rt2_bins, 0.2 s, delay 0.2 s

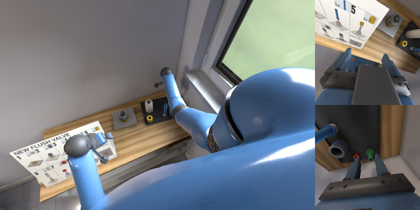R 582 -435 123, -6 -21 -98, 97 -23 -1, 42. L 403 115 259, 33 -10 -94, 9 -99 14, 94. Base. Camera 92 -35 899, 48 -27 -83, -50 -87 0

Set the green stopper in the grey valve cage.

0 127 121 120 131 128 132 141 128 128 128 128 128 128 0 128 128 128
